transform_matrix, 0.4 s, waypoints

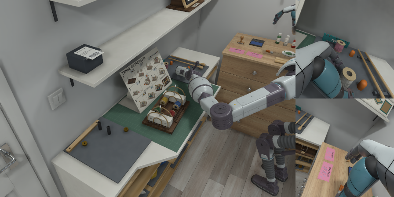R 433 -369 360, 0 0 -100, 100 0 0, 119, tips 21 -14 152, 30 130 154, 6 130 155. L 853 249 33, 33 -78 -53, -92 -39 0, 38, tips 21 -18 153, 21 -98 155, 9 -55 93. Base. Camera -104 1552 1034, 57 -53 -63, -69 -72 -1
right matrix: -0.001 1.000 0.002 0.433 1.000 0.001 0.004 -0.369 0.004 0.002 -1.000 0.360; gripper: 0.119; thumb: 0.021 -0.014 0.152; index: 0.030 0.130 0.154; middle: 0.006 0.130 0.155
left matrix: 0.209 -0.920 0.331 0.853 -0.489 -0.391 -0.779 0.249 0.847 0.001 -0.532 0.033; gripper: 0.038; thumb: 0.021 -0.018 0.153; index: 0.021 -0.098 0.155; middle: 0.009 -0.055 0.093
base: 0.000 0.000 0.000

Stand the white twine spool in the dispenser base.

left matrix: 0.209 -0.920 0.331 0.853 -0.489 -0.392 -0.779 0.249 0.847 0.001 -0.532 0.033; gripper: 0.025; thumb: 0.021 -0.028 0.154; index: 0.021 -0.090 0.155; middle: 0.009 -0.054 0.092
